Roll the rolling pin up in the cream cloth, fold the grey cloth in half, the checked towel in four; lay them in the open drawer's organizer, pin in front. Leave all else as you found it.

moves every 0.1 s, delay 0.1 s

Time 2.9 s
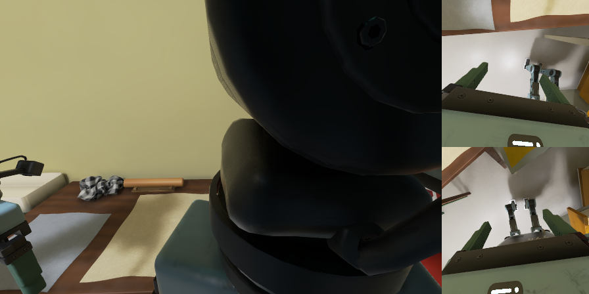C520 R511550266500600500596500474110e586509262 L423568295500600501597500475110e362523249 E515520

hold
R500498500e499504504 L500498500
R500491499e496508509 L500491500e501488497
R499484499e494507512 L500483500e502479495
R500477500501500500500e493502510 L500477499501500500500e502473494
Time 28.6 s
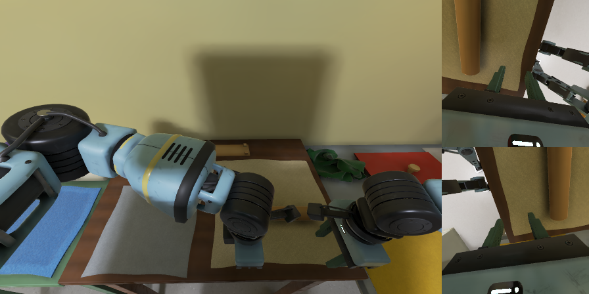C545 R563615283492600500501500600052e639545258 L517615284508600500500500400042e439548301 E500545

R500512503500500497500 L500512503500500503500e507502500
R500519504500500495500 L500519504500501505500e513505499
R500523505500500494500 L500523505501501505500e513508499
R500521503500500496500 L500521503500500504500
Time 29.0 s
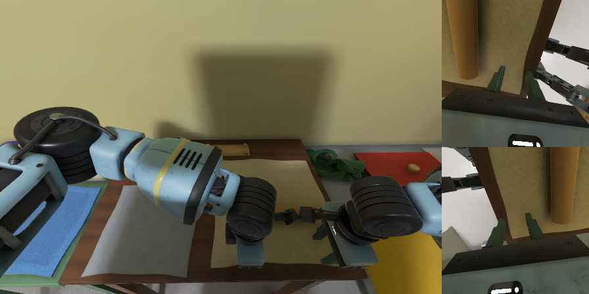C545 R563621284497600500501500600042e637547262 L517621285503600500499500400042e442549301 E500545

R500516501500500498500 L500516501
R500509500 L501509500500500501500
R500505501 L500506500
R500502501
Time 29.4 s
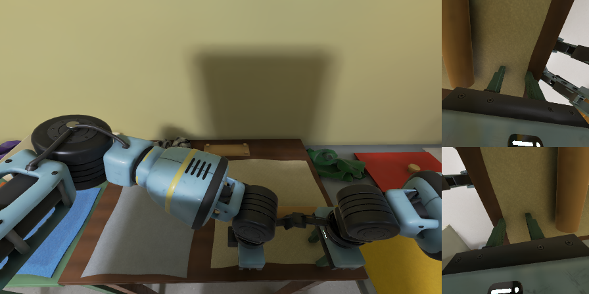C545 R563627285500600500501500600042e634550266 L517627286500600500499500400042e445552301 E500545

hold
hold
R500500501500500500495 L500503501500500500495
R500500502 L500502502
R500501503500500500495 L500502503500500500495
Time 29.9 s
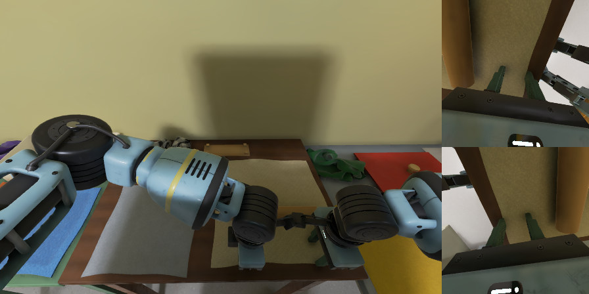C545 R563627285500600500501500600040e634550266 L517627286500600500499500400042e445552301 E500545

R500500503500500500495 L500502503500500500495
R500500502500500500495 L499502503
R500500502500500500495 L499502503500500500495
R500500503500500500495 L499502504
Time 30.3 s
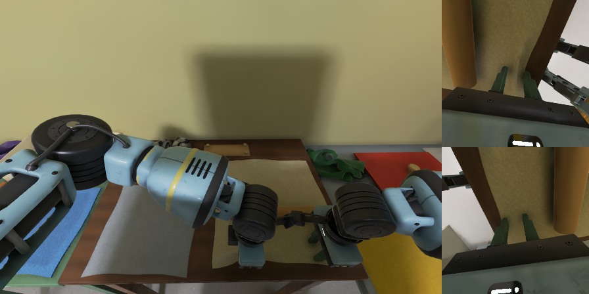C545 R563627286500600500501500600030e634550266 L517627286500600500499500400033e445552301 E500545

R500500503500500500495 L500502503500500500495
R500500502500500500495
R500500500500500500495 L500502501500500500495
R501500500500500500495
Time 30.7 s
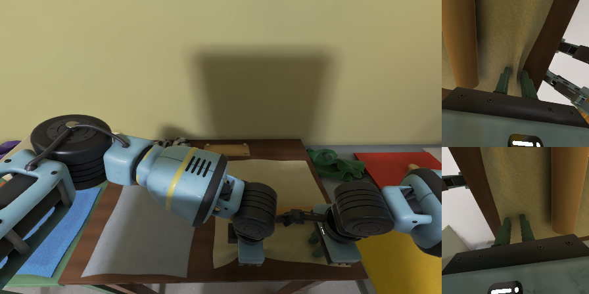C545 R563627287500600500501500600020e634550266 L517627287500600500499500400023e445552301 E500545

R501500500500500500495 L499502500500499500495
R500500500500500500495
R500500500500500500496 L499503500500500500496
R500500501500500500490 L499502500500500500493
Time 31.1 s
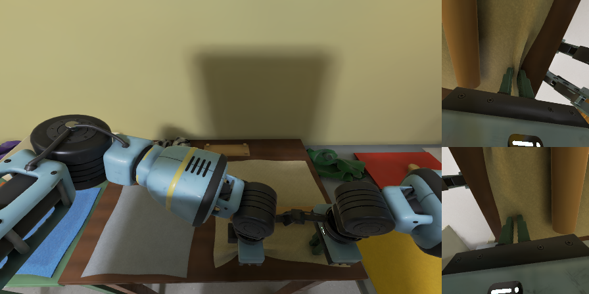C545 R563627287500600500501500600010e634550266 L517627288500600501499501400014e445552301 E500545

R500496504 L499498504499500500495
R500489510 L500491510
R500481519497500500500 L500482519498500500500
R500476528494500500500e493484511 L501476528495500500500
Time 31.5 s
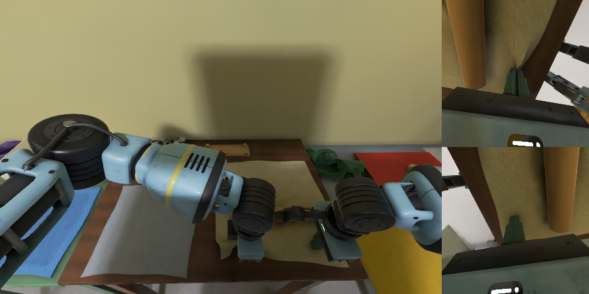C545 R563625289500600500501500600000e634549266 L517625289500600500499500400002e444551301 E500545

R500478533489500499500e486485519 L500477534489500501500
R500483535484500499500e479490525 L500483536484500501500
R500492534481500500500 L501493535481500501500
R500500533481500501500 L501501533481500500500
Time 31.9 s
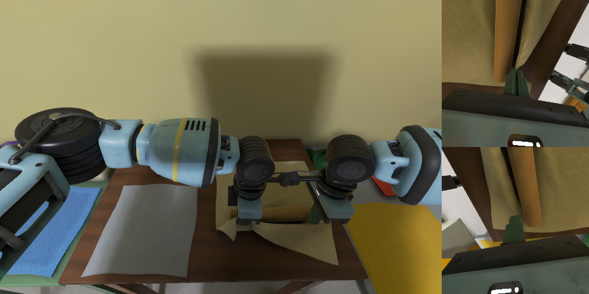C545 R563616302501599484501516599000e628544274 L517616303499599484499484401002e443549301 E500545

R500507529483500501500 L501508529483500500500
R500510523487500500500 L500510523488500500500
R501510515492500500500 L500510515493500500500
R501507507 L500506507
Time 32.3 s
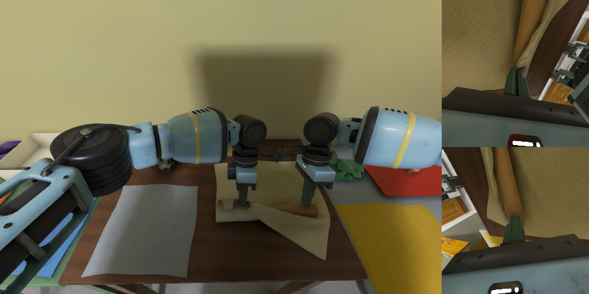C545 R563618314499592460501540592000e617547284 L517618315499592460499460408002e452556299 E500545

R500502502 L500502502
hold
hold
hold
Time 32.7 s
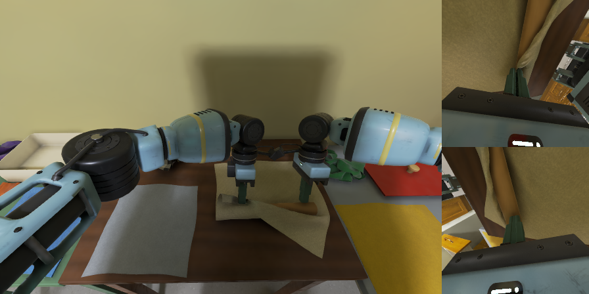C545 R563620316499590457501543590000e614548286 L517620317499591458499458409002e454558299 E500545

hold
hold
hold
hold
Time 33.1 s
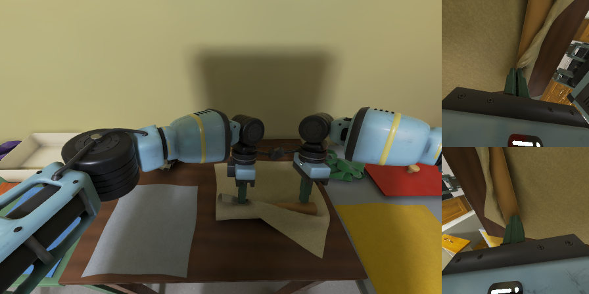C545 R563620316499591458501542591000e615548286 L517620317499591458499458409002e454558299 E500545

R501494500500500500540
R501487500501502499540
R500482495505505499540
R500482487509509498529e519484485
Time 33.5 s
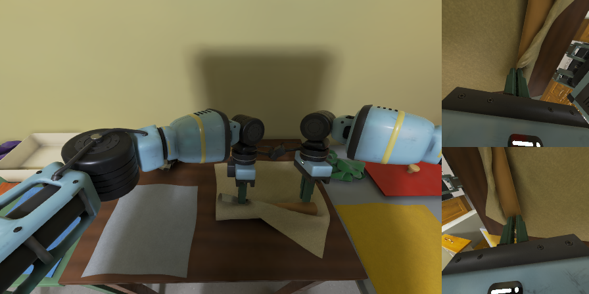C545 R564617316499591458502542591013e615547285 L517620317499591458499458409002e454558299 E500545

R502487479513515497500
R502494474516519497500
R502501470516521497500
R501504470514521496500
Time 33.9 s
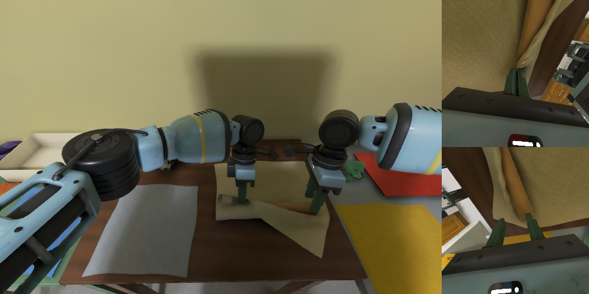C545 R564612308496597476522524595042e626542276 L517620317499591458499458409002e454558299 E500545

R500508471512522496500
R499511473510521496500
R499510479506517497500
R499507486503511498500e502500498
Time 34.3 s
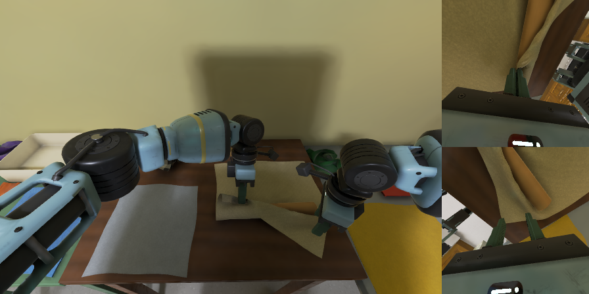C545 R564615296498600496552504585042e634543267 L517620317499591458499458409002e454558299 E500545

R500504493502506499500
hold
hold
hold
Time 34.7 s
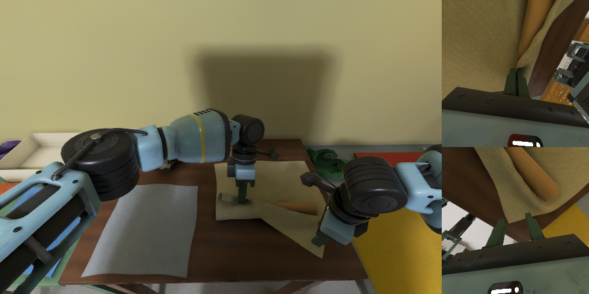C545 R564616292500600500561500579042e634543266 L517620317499591458499458409002e454558299 E500545

hold
hold
hold
R499506500500498500500
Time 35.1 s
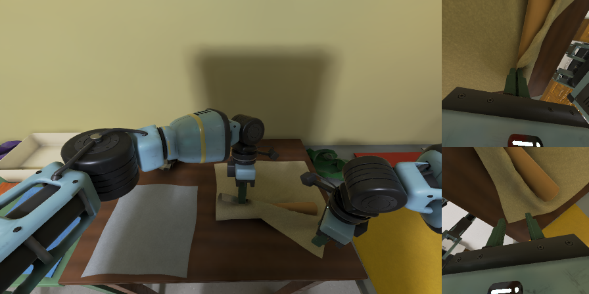C545 R564616292500600500561500579042e634543266 L517620317499591458499458409002e454558299 E500545

R497512500500497500500
R496517499499496500500 L500500500499500500500
R496520499500495500500
R497518500
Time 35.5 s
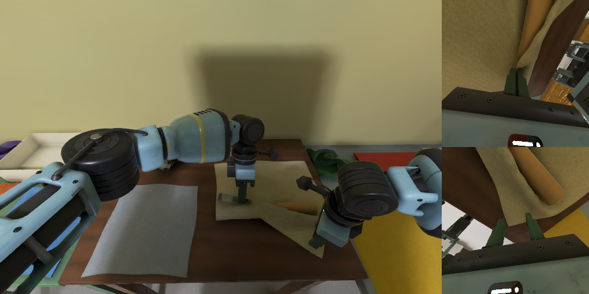C545 R563621292500600499558501582042e633545268 L517620317499591458499458409002e454558299 E500545

R499514500500499500500
R499509500
R500505500
R500502500
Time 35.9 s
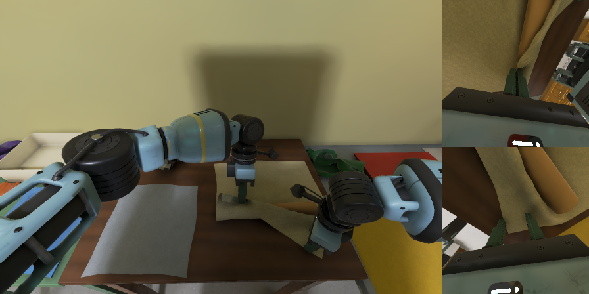C545 R562627292500600499555501583042e632548269 L517620317499591458499458409002e454558299 E500545

hold
hold
R500501500
R500503500
hold
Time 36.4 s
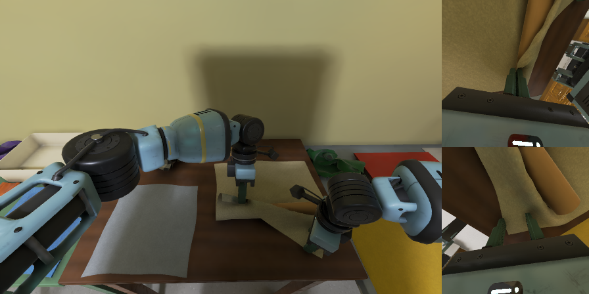C545 R562628292500600500555501583042e632548269 L517620317499591458499458409002e454558299 E500545

hold
R501502501500500500495
hold
R502503502500500500495
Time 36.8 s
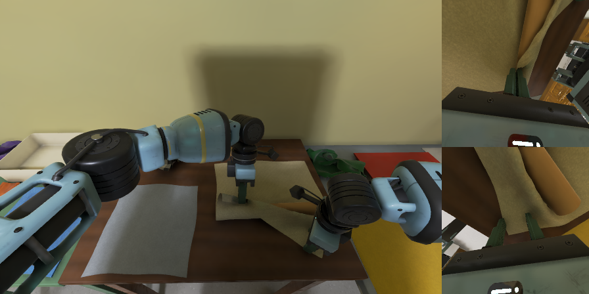C545 R562628292500600500555500583041e632549269 L517620317499591458499458409002e454558299 E500545

R502503502500500500495
R502503503
R502503503500500500495
R502503503
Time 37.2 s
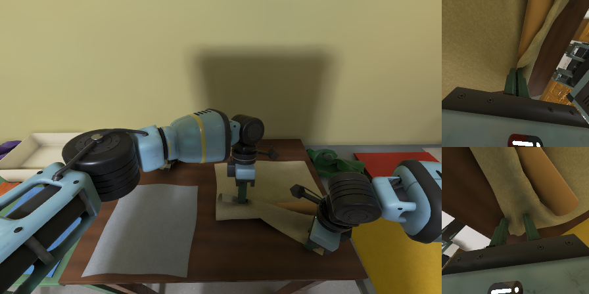C545 R563628293500600500555500583032e632549269 L517620317499591458499458409002e454558299 E500545

R502503502500500500495
R502503502
R502503501500500499495
hold
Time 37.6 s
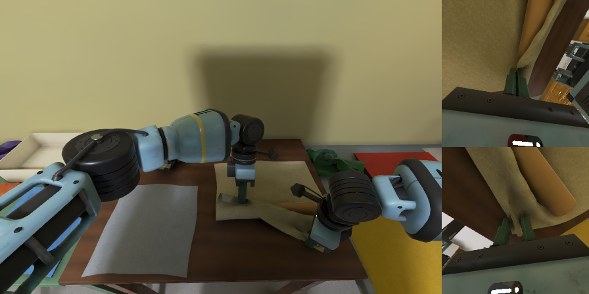C545 R563628293499600500555500584023e632549269 L517620317499591458499458409002e454558299 E500545

R501503501500500500495
hold
R501503501500500500493
R503497501500497500493
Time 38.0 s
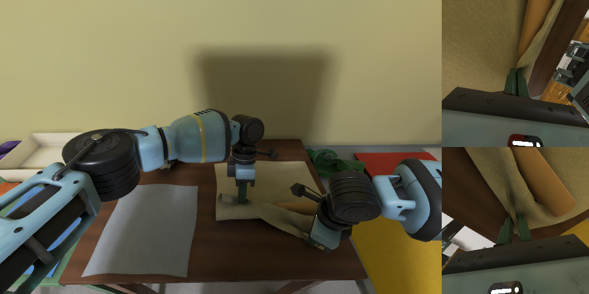C545 R563628293500600500555500584014e632549269 L517620317499591458499458409002e454558299 E500545

R506489503499491500500
R509480508498484501500
R513473514495478502500e504484494
R515475521491476502500e499485501
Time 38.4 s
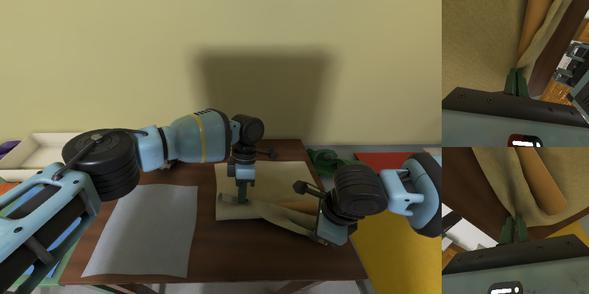C545 R565624295499600498544502590008e634546267 L517620317499591458499458409002e454558299 E500545

R515482526486478503500e493489510
R512492530481481503500
R509500534479484503500
R504506531481488502500
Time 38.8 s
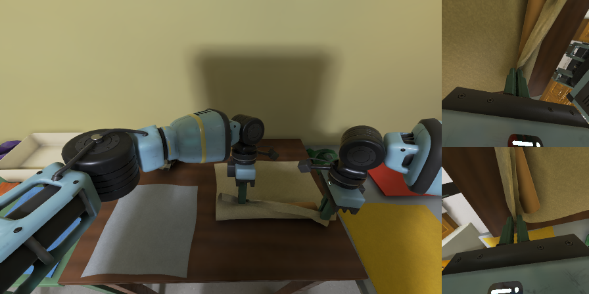C545 R572616306498598478513522597008e630541271 L517619317499591458499458409002e454558299 E500545

R502511523486493501500
R501510514493497500500
hold
R501501501500500500500
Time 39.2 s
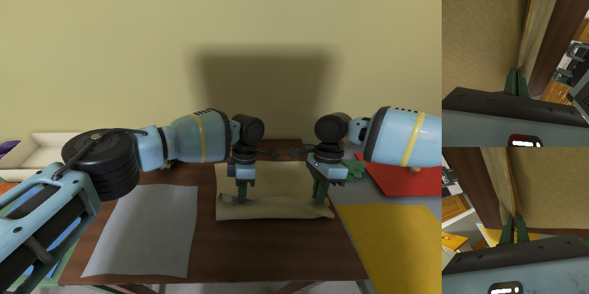C545 R573619315500591457501543591008e619545282 L517619317499591458499458409002e454558299 E500545

hold
R500501500
hold
hold
hold
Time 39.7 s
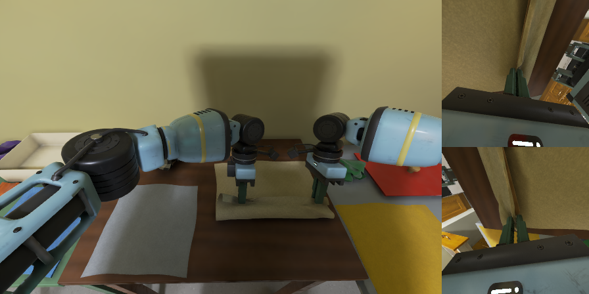C545 R573619316500590457500543590008e619546282 L517619317499591458499458409002e454558299 E500545

R500501501500500500516 L500501501500500500520
R500502502
R499504504 L500501503
R499505506 L500502506501500500500
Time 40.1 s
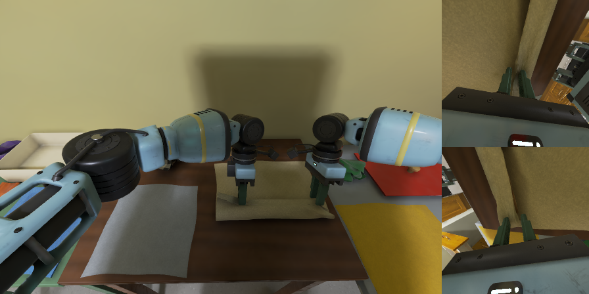C545 R573620316500590457500543590024e619546283 L517620317499591458499458409022e454558299 E500545

R499507513502500500500 L500504513502500500500
R499508519504500500500e491500506 L501505519504500500500
R500499519507500500500 L501496520507500500500
R501485517510500500500 L501484517510500500500
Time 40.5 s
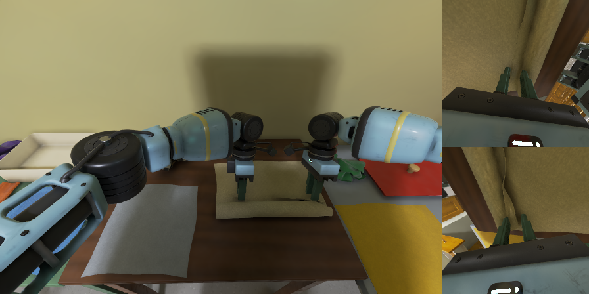C545 R572623323500592461501539592024e616547285 L517621323499592462499462408022e457558298 E500545

R500476510510500500500 L500477510510500500500e489479505
R500476504508500500500 L500477505508500500500e488479504
R500485502505500500500 L499486502504500500500
R500495501 L500495501
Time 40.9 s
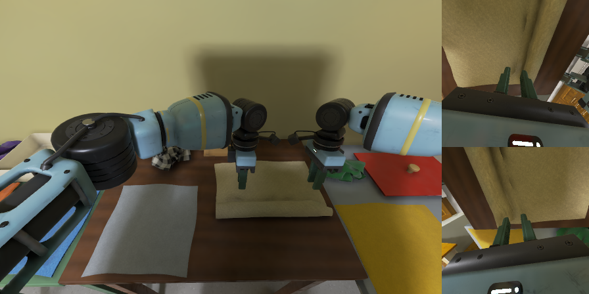C545 R573614327499596473500527596024e619542283 L517612328499597474499474403022e455551300 E500545

hold
hold
R497499497501504499540 L495498497502500499520
R494498494503509498540 L488496495503499498500
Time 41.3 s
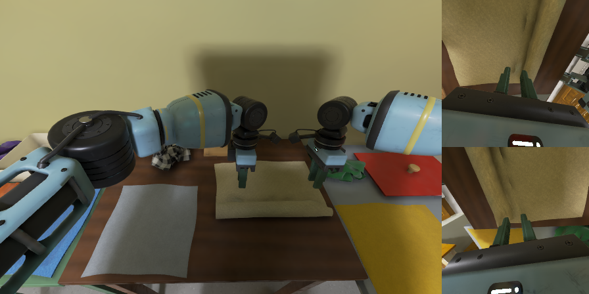C545 R572613326499597474501526597024e619541282 L517612327499597474499474403023e454550300 E500545

R490496490505515498540 L478493493505499496500
R486495486506521497540 L472492489507500495500
R484494483508525497540e509491491 L467490486508500494500
R483493483508526497540e508490492 L466488486508499494500
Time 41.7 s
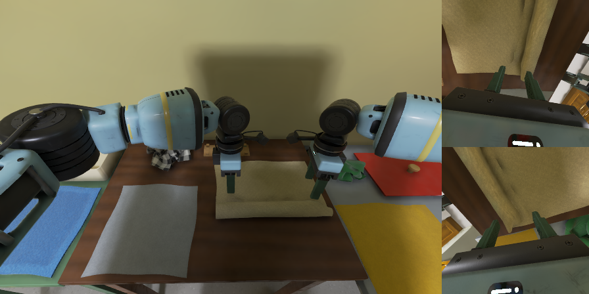C545 R568611322498598482526518595077e622540280 L507609323505598483498483401042e438547301 E500545

R483493483508526496500e505491494 L465488485508499494500e446488491
R483494482508526496500e502493497 L464489485507499494500
R484494484507526497500e500495499 L462490487507500495500
R485497485505525498500e497497502 L459494487505500497500
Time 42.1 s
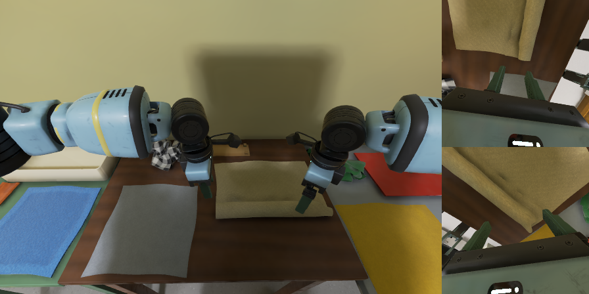C545 R560608314499600496561504579109e624536277 L492604317514599496499496400042e414542297 E500545

R485500487503522499500e494498505 L454497488503500499500
R485503488501520499500e494497506 L450499490
R485505489500519499500e492501508 L447502490
R485504489500519500500e493502507 L447502491
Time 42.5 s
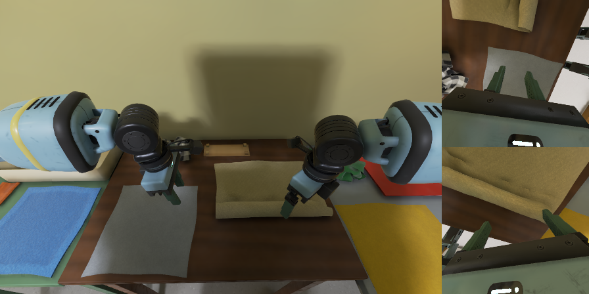C545 R554609309500600500583500555109e623535279 L472603312516599501499501400042e394541287 E500545

R486505489500519500500e493502507 L447503490499499501500
R486504489500519500500 L447501490
R485505489500519500500 L447501491500500501500
R485505489500519500500 L447502491500500502500
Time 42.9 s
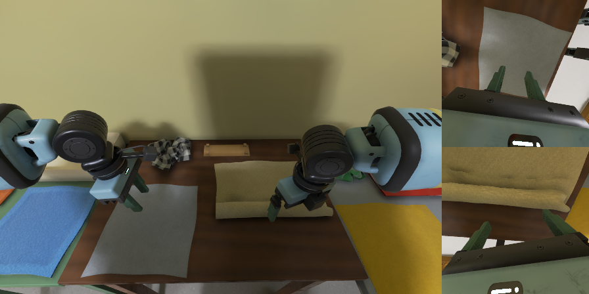C545 R547610304500600500595500530109e619535282 L449603308516599500500500400042e376542271 E500545

R486505490500518500500 L450502491
R487504491500516500500 L454502492
R490503493500513500500 L465501494
R494502495500509500500 L476501496
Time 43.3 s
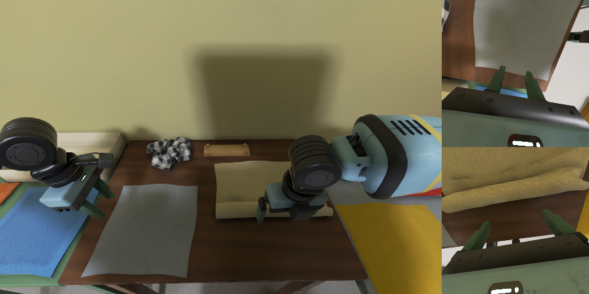C545 R541612300500600500600500505109e615537286 L428604304514599500500500400042e365543254 E500545

R498501498 L489501498500500501500
L497500500
L500500500
hold
